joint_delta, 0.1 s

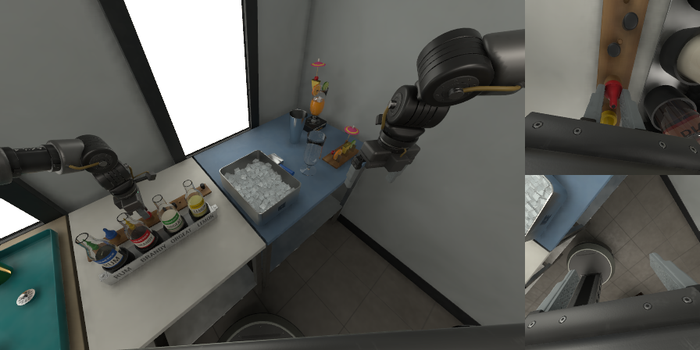R joints 126 44 -121 122 -73 20 159, 450 -310 281, 0 0 -100, 9 -100 0, 110. L joints 94 46 -123 89 -59 3 -106, 525 409 57, 0 0 -100, -85 -52 0, 25. Torso joints 772. Base. Camera 130 -4 667, 68 -4 -74, -5 -100 0

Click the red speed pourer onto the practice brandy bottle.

L500500500500500500500475 B500500500
